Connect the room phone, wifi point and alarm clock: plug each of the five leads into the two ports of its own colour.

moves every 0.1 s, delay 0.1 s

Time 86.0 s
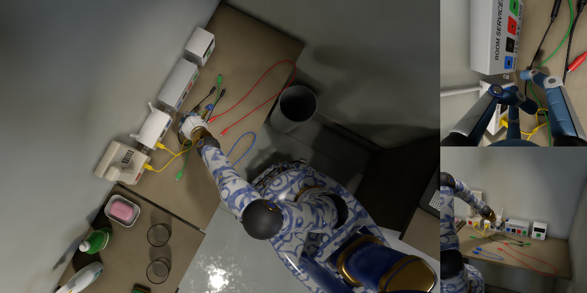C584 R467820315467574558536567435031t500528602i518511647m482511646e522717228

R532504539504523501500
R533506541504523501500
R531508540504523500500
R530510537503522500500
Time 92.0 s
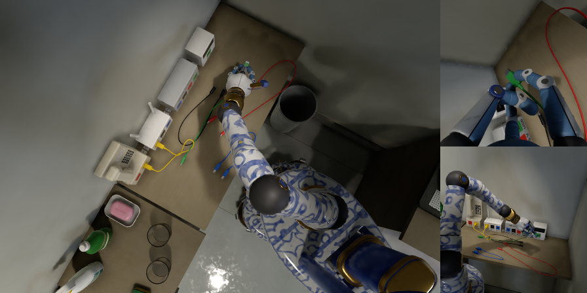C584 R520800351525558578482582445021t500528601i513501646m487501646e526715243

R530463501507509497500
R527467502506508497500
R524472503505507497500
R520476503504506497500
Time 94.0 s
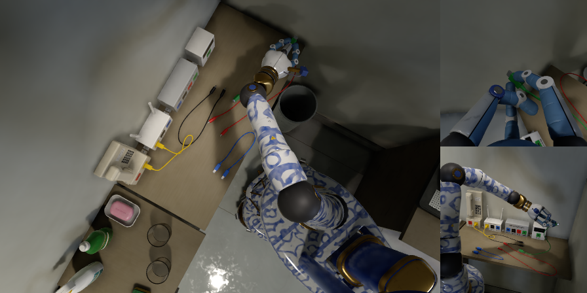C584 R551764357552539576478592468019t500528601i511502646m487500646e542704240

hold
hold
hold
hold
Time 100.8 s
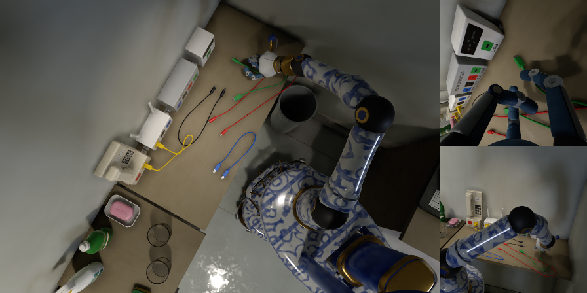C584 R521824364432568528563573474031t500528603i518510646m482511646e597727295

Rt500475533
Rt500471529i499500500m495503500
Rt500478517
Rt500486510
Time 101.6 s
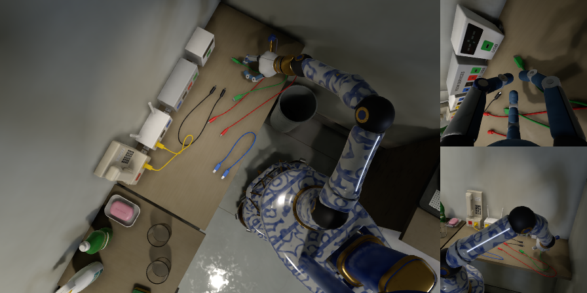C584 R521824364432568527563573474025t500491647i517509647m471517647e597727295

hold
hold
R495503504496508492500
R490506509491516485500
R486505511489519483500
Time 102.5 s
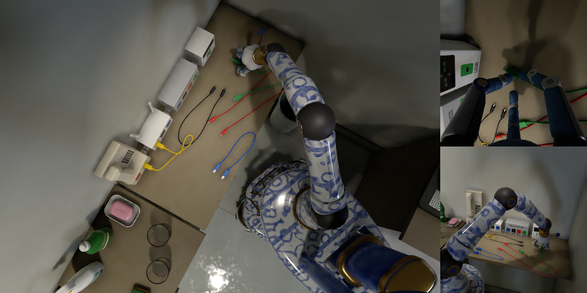C584 R516829370467591526565542437026t500490647i517509647m471517647e558724290

R489506510488516489500e453538502
R494511507492510493500e471532504
R497514503497504496500
R499510500
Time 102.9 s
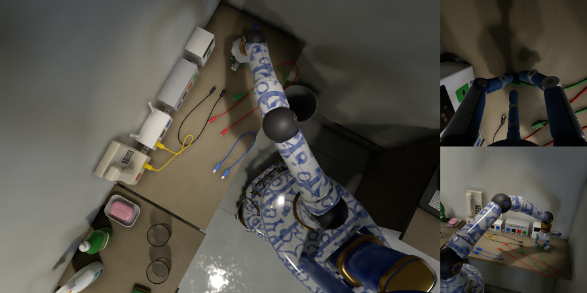C584 R513833374484597516556523420026t500490647i517509647m471517647e538738290

R500503500500501500500
hold
R500500500500500500500
hold
R500503499
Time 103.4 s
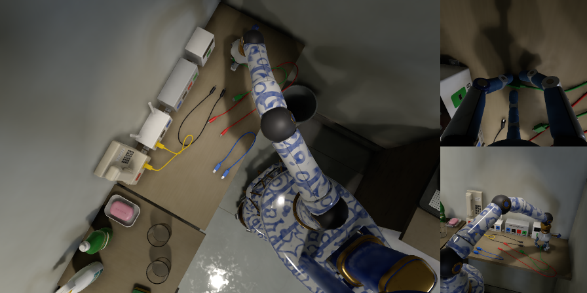C584 R513835374485598516555522419026t500490647i517509647m471517647e536740290

R500506498501499501500
R499504497504496504500
R498500496507493508500
R498500495508492509500m499500500
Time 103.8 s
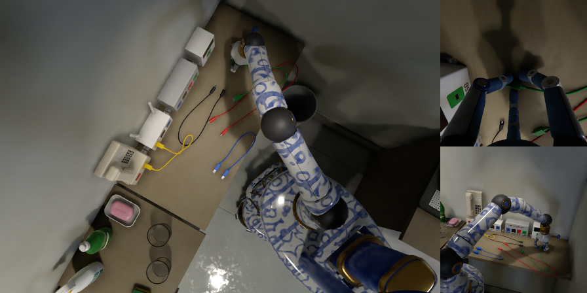C584 R512836373482597518557525422026t500490647i517509647m471517647e537739290

R499500495508491509500m498501500
R499500496507489508500m497502500
R498500496505488507500i500501499m496503500
R498501495501487503500m495504501
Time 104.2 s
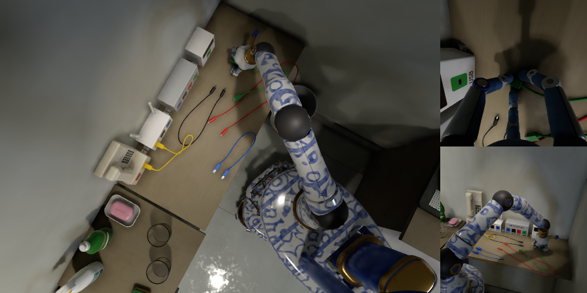C584 R511836371467591526563542434025t500490647i516509647m471516646e546731290

R498501496499487498500m496505502
R498501498499491498500m497505502
R499501499499497499500i500500501m498506503
Rm498507503
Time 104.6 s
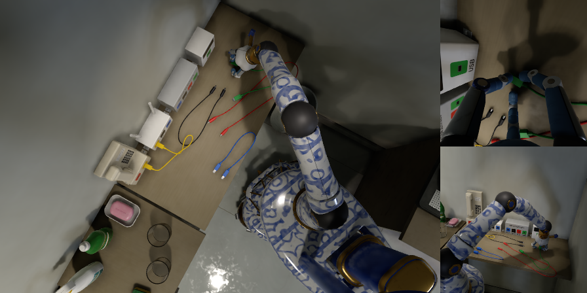C584 R510836370462590520572543446026t500490647i516510646m470516646e549732292

hold
Rm498508502
Ri498499500m503503501
Rm515495500
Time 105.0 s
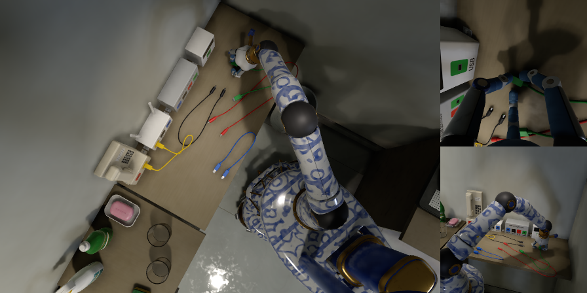C584 R510836369462590520573542446026t500490647i516510647m471516648e549732292

hold
Rm513496499
Rm507499499
Rm506499499
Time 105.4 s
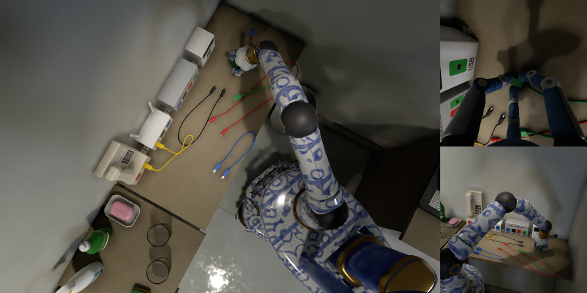C584 R510836369462590519573542446016t500490647i515509647m483511648e549732292

Ri501499500m506499499
hold
Ri501500499
Ri499501499
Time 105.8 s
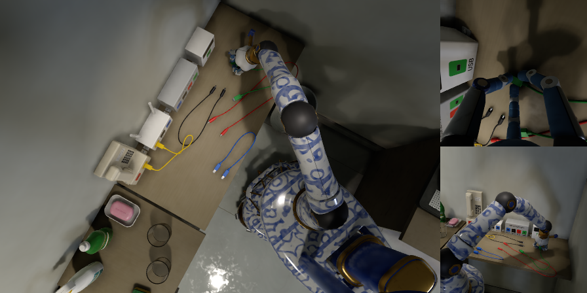C584 R510836369462590520573542446014t500490647i516508647m486509647e549732292

Ri497502499
Ri495503499
Ri493503499
Ri492503499
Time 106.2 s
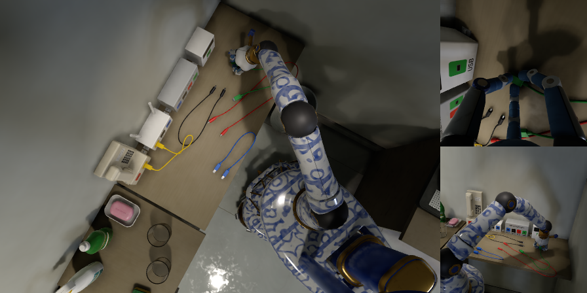C584 R510836369462590520573542446014t500490647i517508646m487509647e549732292

R500501500501500501500
R500502499506500506500
R499504499511500511500i501498500
R499506499513500513500i502496500
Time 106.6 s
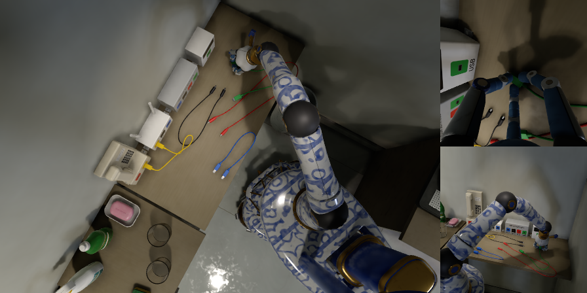C584 R510836370459588523571547447014t500490647i514510646m486509648e552730293

R500506499513501512500i503496501
R501504500508501507500i501499501
Ri499504501
Ri496508501
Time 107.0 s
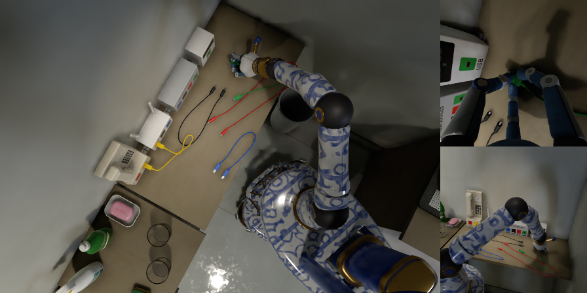C584 R510837369447576538562565456012t500490647i517505647m488505646e572730298

R499502500i494511500
Rt500511495i486504500m510495497
Rt500528479i478498491m518490490
Rt500532470i475498488
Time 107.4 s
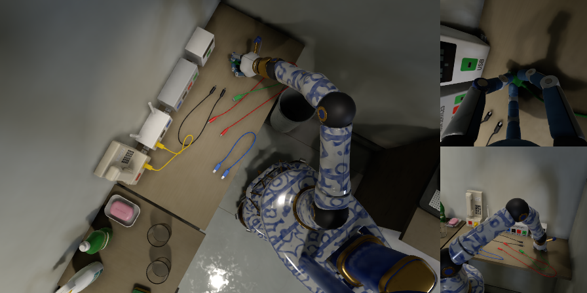C584 R510836370447576538562565456012t500490646i517506647m488507647e573730298

Rt500528467m519493489
Rt500522465
Rt500511475i481499490m521500490
Rt500501489i482499491m521502491
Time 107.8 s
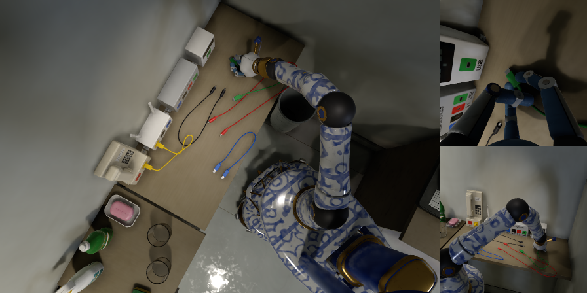C584 R510837370447576538562565456021t500528609i511505645m486499646e573730298

Rt500498500i482498491m520503491
Rt500496503m520503492
hold
hold
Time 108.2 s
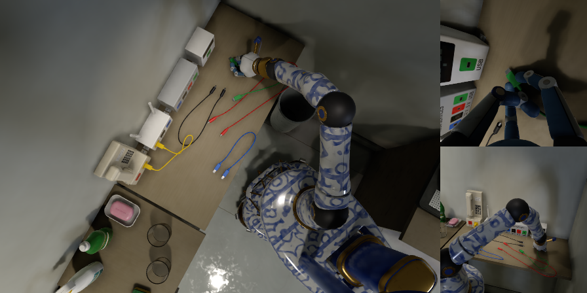C584 R510837369447576538562565456021t500529600i512505645m486499646e573730298

hold
hold
Ri489495496m513501495
Ri482492491m522500489
Rt500500501
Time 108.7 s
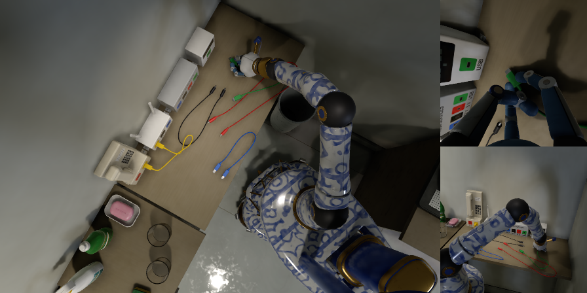C584 R510837369447576538562565456021t500528600i512505645m486499646e573730298

Rm521500490
Rt500501502i481495491
Rm520500491
hold
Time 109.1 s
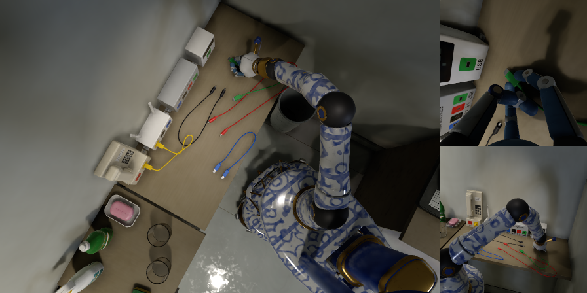C584 R510837369447576538562565456020t500528601i513503646m487499645e573730298

hold
hold
R497489500501498500500
R493477499501496499500
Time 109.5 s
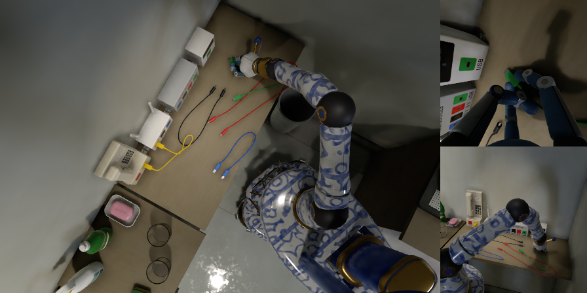C584 R510837369447576538562565456021t500529602i513502646m487499645e573730298

R482474498502491495500
R472479498502487492500
R471492500502489494500
R478502503501494497500
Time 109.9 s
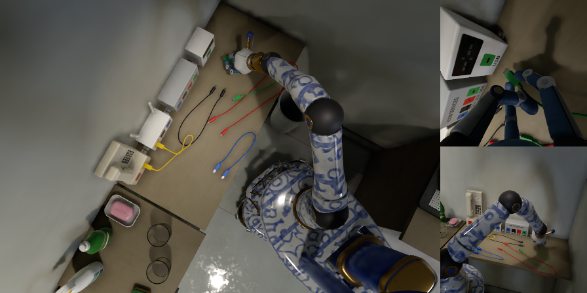C584 R502828369447578533571562466021t500529602i513503647m487499645e561725292

R489504503
R496501501
R500499500501500500500
hold
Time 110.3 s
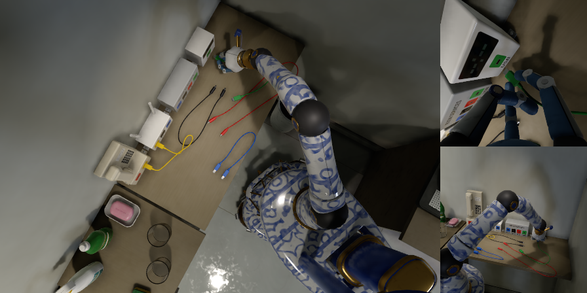C584 R496829369447579530574560471021t500529602i513503647m487499645e556728292

hold
R494500503499500497500
R489500506499501494500
R488501505499501495500
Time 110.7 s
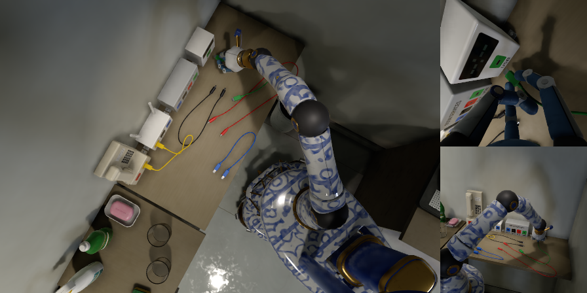C584 R496828370449580530575559471021t500529602i513503647m487499645e554728292

R492500504500500497500
R495499504
R494500503
R494500503
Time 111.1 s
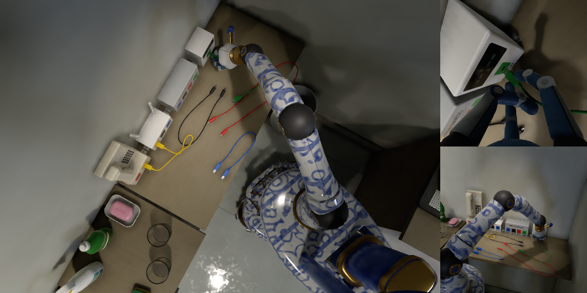C584 R492829372453583530578555471021t500529602i513503647m487499645e547731291

R496499502
R496499502
hold
hold
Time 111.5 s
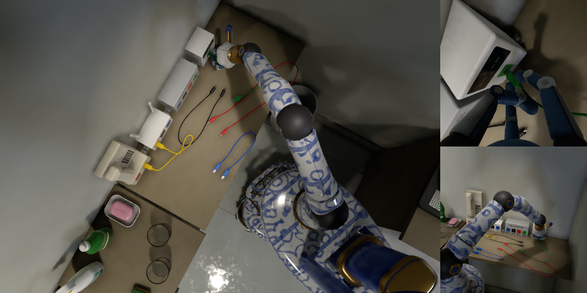C584 R490828373453583530578555470021t500529602i513504647m487500646e546732291

hold
R502501499500499501500
R505501497
R502501499499497501500
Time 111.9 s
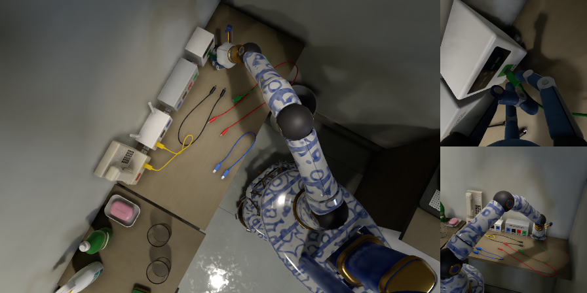C584 R491829372453583530578555471021t500529602i513504647m487500646e547732291

R497500501499496502500
R495500503
R494499503
R494500502500500500500
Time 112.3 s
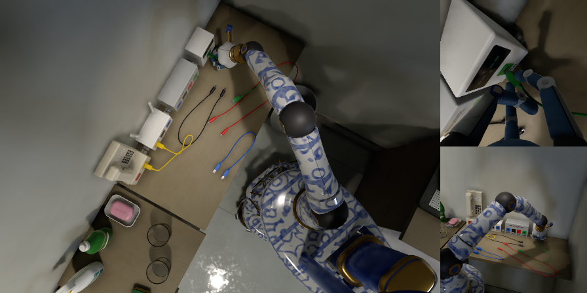C584 R491829372450582527578556473021t500529602i513504647m487500646e548733292

hold
hold
hold
R501502500500499500500
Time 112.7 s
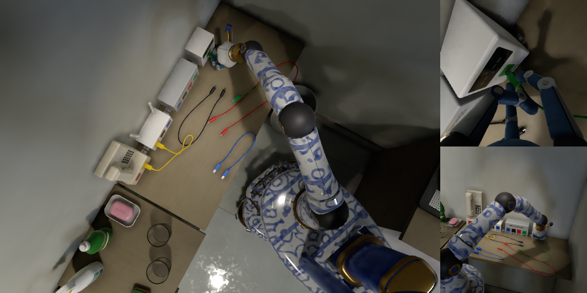C584 R490828373450582527578556473021t500529602i512506647m486501646e547733292

R504501499
R502501500500498499500
R498500503500498498500
R496500504
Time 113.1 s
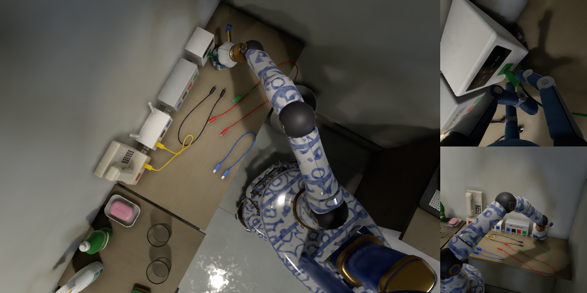C584 R491829372451583526580555475021t500529602i513504647m487500646e548733293

R494499504500499500500
R494500503
R495501502500500500500
hold
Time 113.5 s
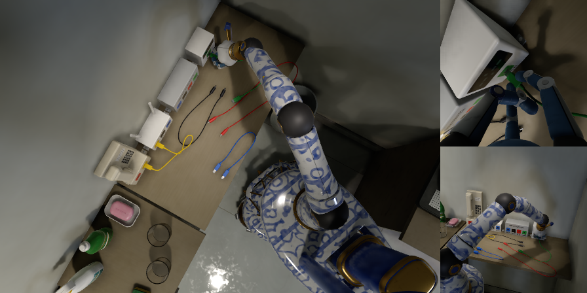C584 R490828373451584525580554476021t500529602i512505647m486502646e547734293

hold
hold
R500501500
R503501498500501500500
R503499500499506500500
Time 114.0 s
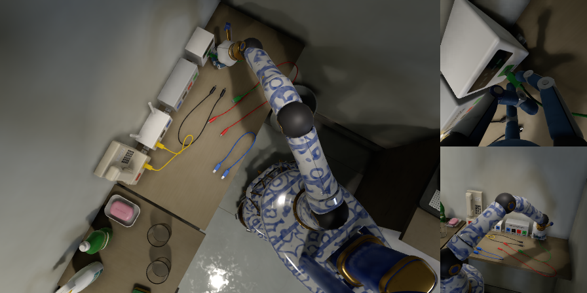C584 R491828373451584525580554476021t500529602i513505647m487502646e547734293

R502497501498509500500
R499498502498507500500
R496499503
R495500503
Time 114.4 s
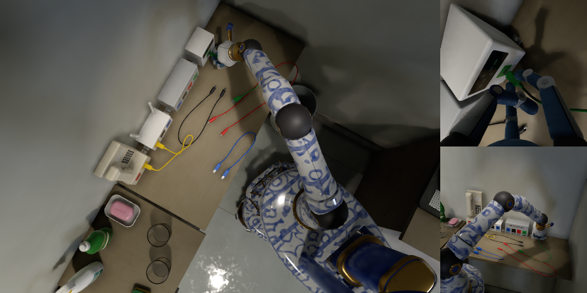C584 R491828373454584527578553467021t500529602i514503647m487501646e545733291

R495500503
R495500503
R496500502
hold
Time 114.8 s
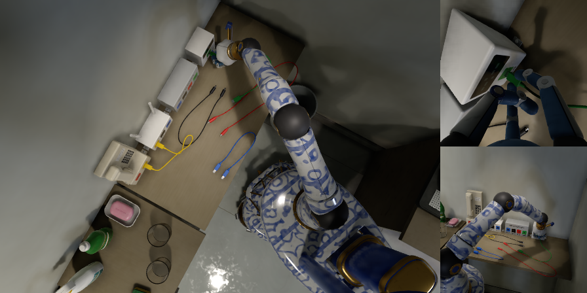C584 R490828374454585527578553466021t500529602i514503647m488503646e544734291

hold
R497503501496498505500
R497505501492496508500
R496504501494497504500
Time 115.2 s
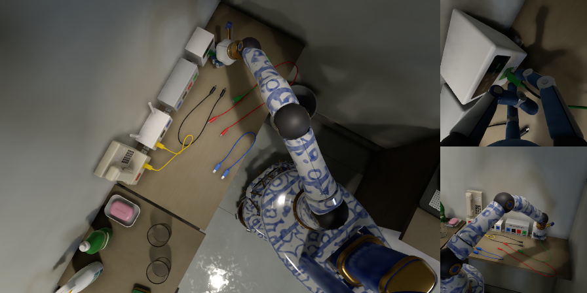C584 R490828374452584525577554466021t500529602i514503647m488504646e545735293

R494500500498498498500
R494499499502501495500
R493500499504504494500
R493501498504505496500
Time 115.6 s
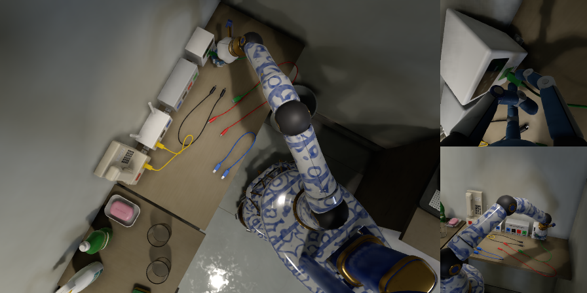C584 R490828374452585521577553465021t500529602i515503647m489504646e545737294

R494501498504505499500
R495502499501502504500
R496503501498499507500
R497503503497495506500
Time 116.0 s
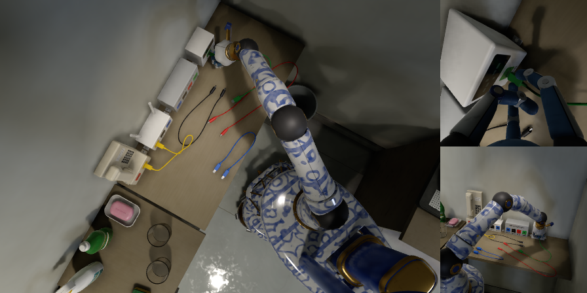C584 R489828374454585527576553462022t500529602i515504648m489505646e543734291

R496502502496493503500
R495500501497496499500
R495500501499499497500
R495501499501501498500
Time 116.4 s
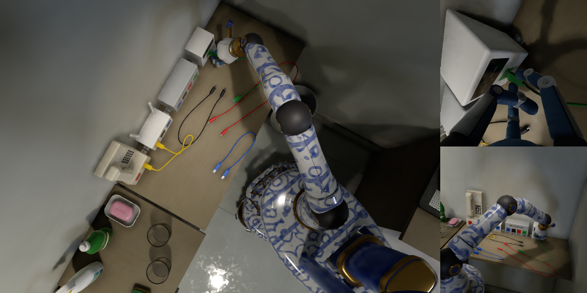C584 R490828374450584520576554464022t500529602i515503648m489505646e546737294

R495501499503502500500
hold
hold
R495501500500500500500
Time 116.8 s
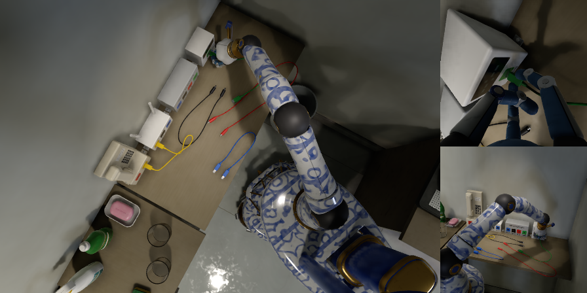C584 R490828374452585523576553464022t500529602i515503648m489505646e545736293

hold
hold
R495502500496498505500
R495502499493496508500
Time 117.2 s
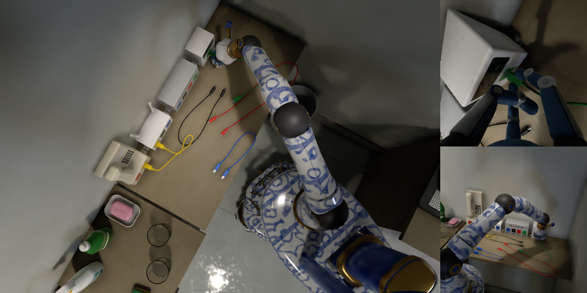C584 R489828374452585523577553464022t500529602i515503648m489505646e544736293

R495501500495496504500
R494500499498498498500
R493500498501501495500
R493500498503504494500
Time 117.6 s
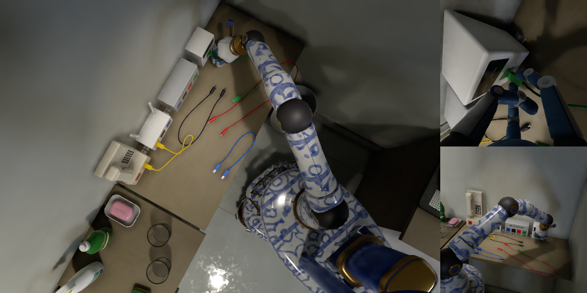C584 R489828374448584516576554463022t500529602i515503647m489505646e546739296

R493500497504505496500
R493501497504504500500
R495502498501501504500
R496502500498498507500e514502509
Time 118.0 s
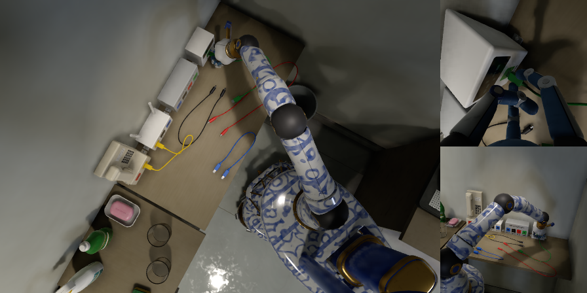C584 R489828374454586524576552460022t500529602i516504648m489505646e543736292

R496502501497495506500e513508512
R495501501496494503500e507511511
R494500501497496499500e498509505
R494501500499499497500
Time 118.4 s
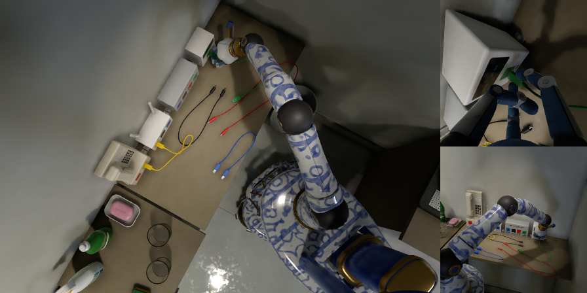C584 R489828374448583518574555462022t500529602i515504648m489505646e547738295

R494501499501501498500
R495501498502502500500
hold
R495501499
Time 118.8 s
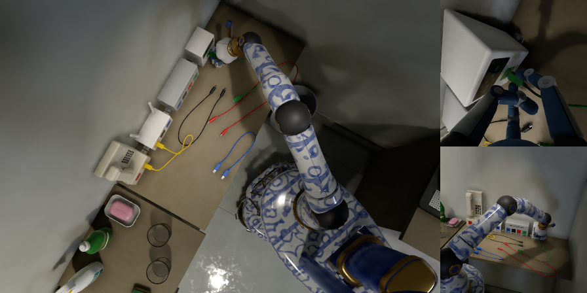C584 R489828374451585519575553461022t500529602i515504648m489505646e546737294

hold
hold
R495501499498497504500
R495500499497496507500
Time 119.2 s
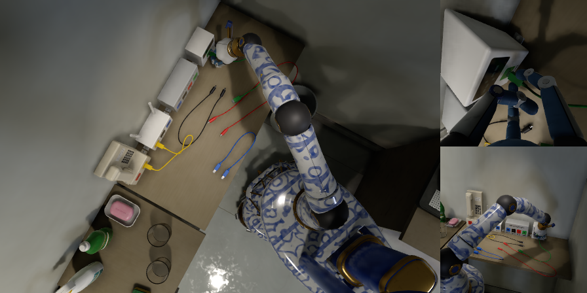C584 R489828374450585519575553461022t500529602i515504648m489505646e546737294

R495500499497496503500
R494500499499498498500
R493500498502501495500
R493500497504503494500
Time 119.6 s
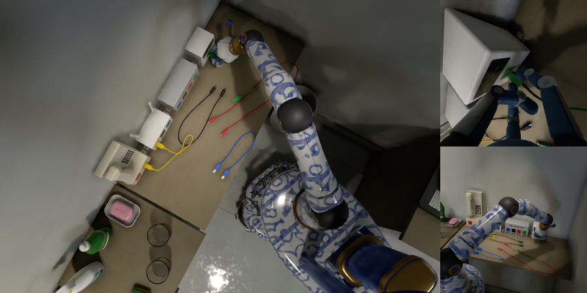C584 R489828374449584516576553462022t500529602i515504648m489505646e547739296

R492500497504505496500
R493501497503505499500
R495502498501501504500
R496502500498498507500
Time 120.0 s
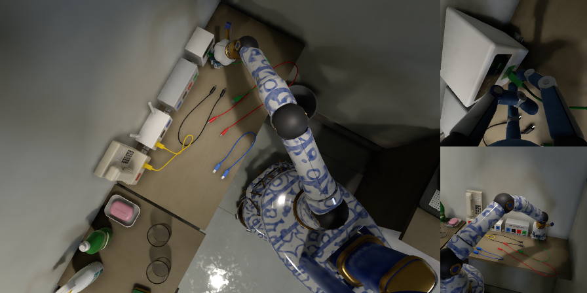C584 R488828373454585523575552460022t500529602i515506648m489505646e543735292

R496502501496495506500
R496501501496494503500
R496500501497496500500
R495500500499498497500
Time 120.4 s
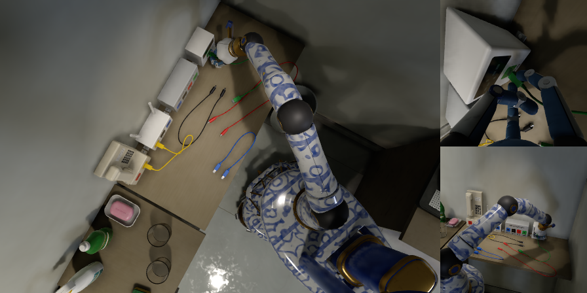C584 R489828373448584517574554461022t500529602i514506647m488504646e547737295

R495500499501500498500
R495501499502502500500
hold
R495501499
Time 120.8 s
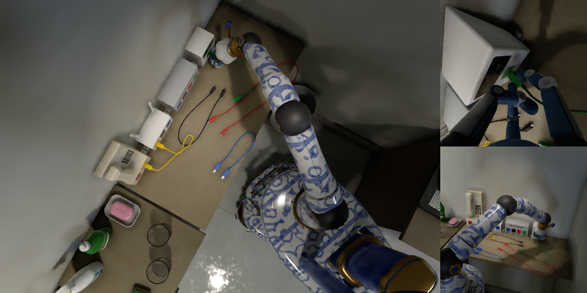C584 R489828373450585519575553461022t500529602i514506647m488504646e546737294

hold
hold
R496502500499498504500
R497502501499496506500
R496501501499496502500
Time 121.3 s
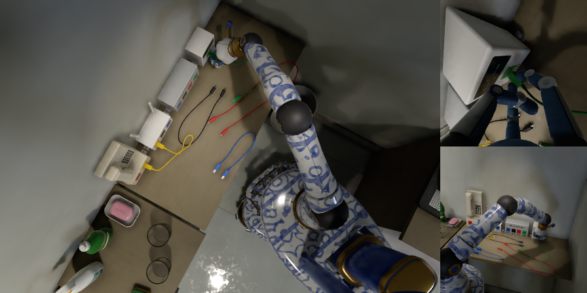C584 R489828373448583518574555461022t500529602i514506647m488504646e547737295

R495500501500498497500
R493499499502501495500
R493500499503504494500
R493500498504505496500
